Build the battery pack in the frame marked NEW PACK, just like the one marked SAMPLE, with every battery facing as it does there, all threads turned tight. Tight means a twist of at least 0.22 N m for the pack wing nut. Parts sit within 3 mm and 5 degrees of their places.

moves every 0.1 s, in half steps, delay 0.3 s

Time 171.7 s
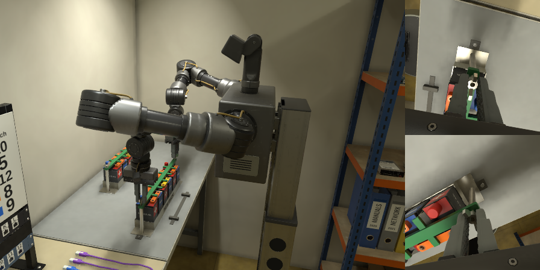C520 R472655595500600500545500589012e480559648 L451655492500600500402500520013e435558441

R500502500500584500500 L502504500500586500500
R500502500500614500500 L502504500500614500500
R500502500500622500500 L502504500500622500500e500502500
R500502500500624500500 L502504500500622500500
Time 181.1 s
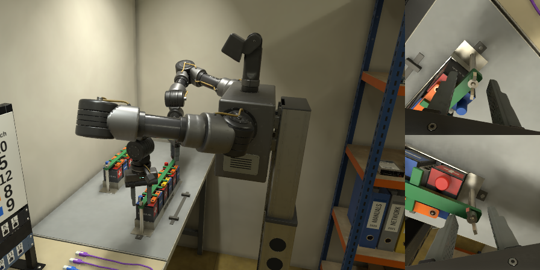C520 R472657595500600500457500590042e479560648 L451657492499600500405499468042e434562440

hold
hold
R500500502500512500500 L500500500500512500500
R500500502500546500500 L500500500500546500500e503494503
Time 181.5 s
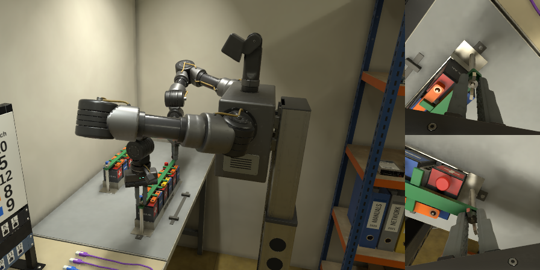C520 R472657595500600500457500590013e479560648 L451657492499600500405499468013e434562440

R500500502500578500500 L500500500500578500500
R500500500500596500500e499494496 L500500500498596500500
R498498500500598502500 L500500500498598500500
R498498500500596502492 L500500500498596500492
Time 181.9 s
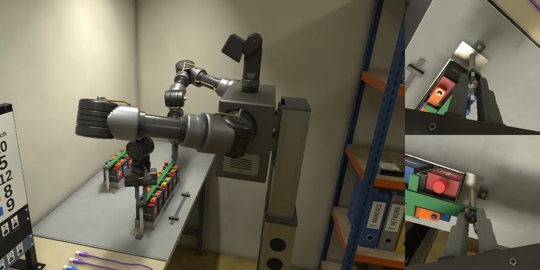C520 R472657595500600500481500598013e479560648 L451657492499600501400499493013e435562440

R499498502500588500500 L500500500500588500500
R499498502500578500500 L500500500500578500500
R499498502502568500500 L500500502500566500500
R499498502502556500500 L500500502500556500500e500496502
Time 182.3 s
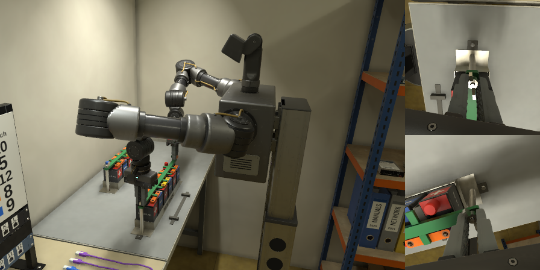C520 R472657594500600500534500594012e479560648 L451657492500600500411500546012e434562440

R499498502502548500500 L500500502500548500500
R499498502500540500500e499492496 L500500502500540500500
R499498502500530500500 L500500502500530502500
R500498502502518500500 L500500502500518502500
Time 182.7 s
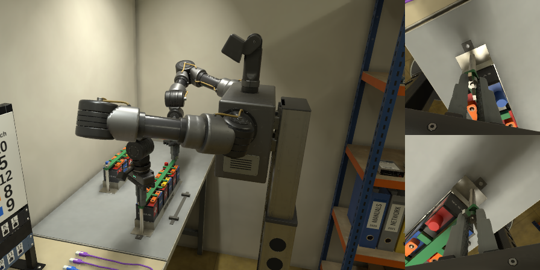C520 R472657594500600500572500570012e479560648 L451657492500600500439500579012e435562440

hold
L500500502500504500500
hold
hold
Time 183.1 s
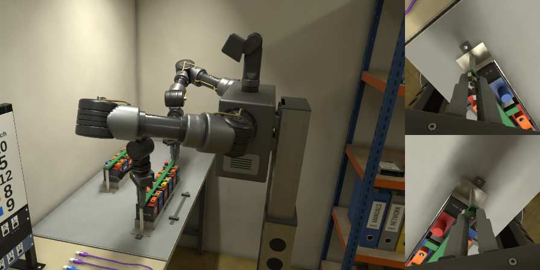C520 R472657594500600500580500560013e479559647 L451657492500600500450500586013e434562440

R500498502500502500529 L500500502500502500530
hold
hold
R500500500 L500500500
hold
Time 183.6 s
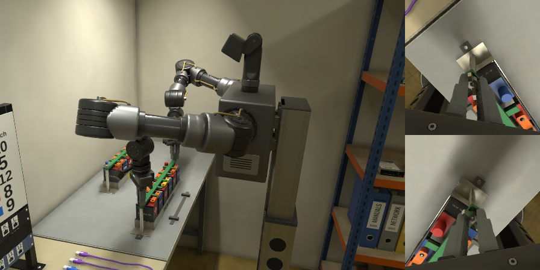C520 R472657595500600500580500560028e479559648 L451657492500600500450500587021e434562440

hold
hold
R500494500 L500492500
R500484502 L500482500
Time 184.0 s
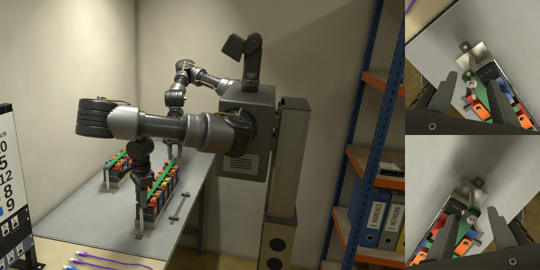C520 R472657595500600500580500559042e479559648 L451657492500600500451500587043e434562440

R500460500 L500458500
R500434500 L502436500
R501410498 L500412500
R502400500 L502400500e533408484
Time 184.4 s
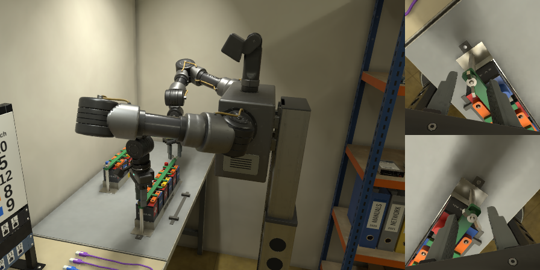C520 R472654595500600500580500559042e480557648 L451654492500600500451500587043e435560439

R502410500 L502410500e538404489
R500432500 L502432500e533422492
R500462500 L500462502
hold
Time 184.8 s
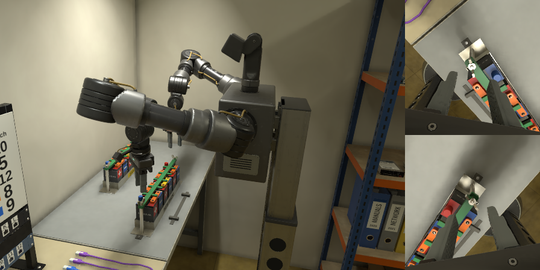C520 R472637595500600500580500560042e486544649 L451637492499600500451500587043e441544437

R498498500
hold
L502500500
hold
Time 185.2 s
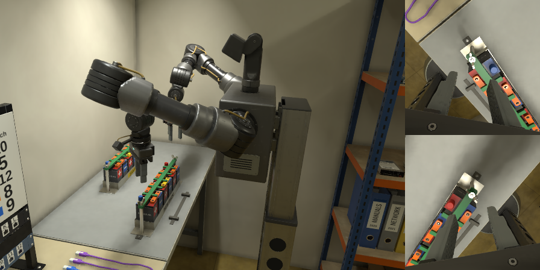C520 R472632595500600500580500559042e488540649 L451632492500600500451500587043e443539436

hold
R500500498 L501500498
hold
L501500498
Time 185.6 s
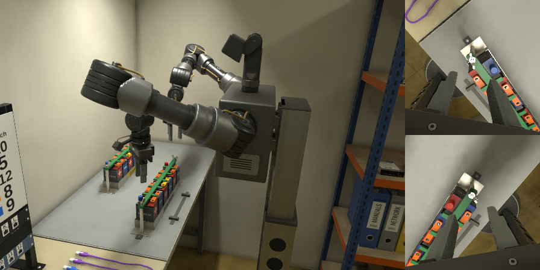C520 R472632595500600500580500559042e488540649 L451632492500600500451500587043e443539436

hold
R502500500
hold
hold
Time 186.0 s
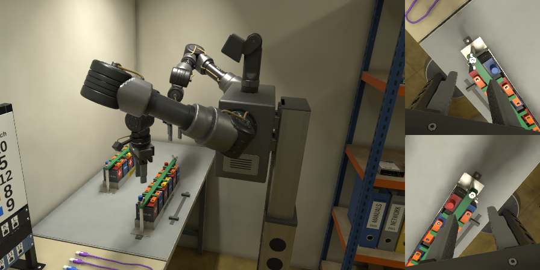C520 R472632594500600500580500559042e488540649 L451632492500600500451500587043e443539436

hold
hold
hold
hold
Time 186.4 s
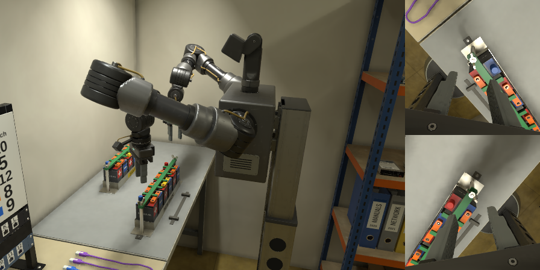C520 R472632594500600500580500559042e488540649 L451632492500600500451500587043e443539436

hold
hold
hold
hold
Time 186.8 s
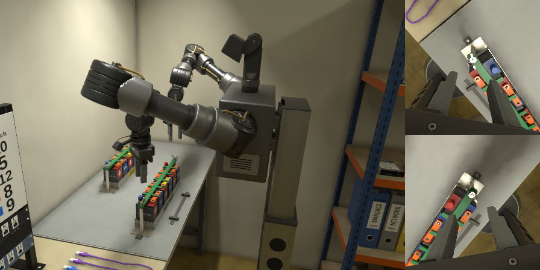C520 R472632594500600500580500559042e488540649 L451632492500600500451500587043e443539436

done
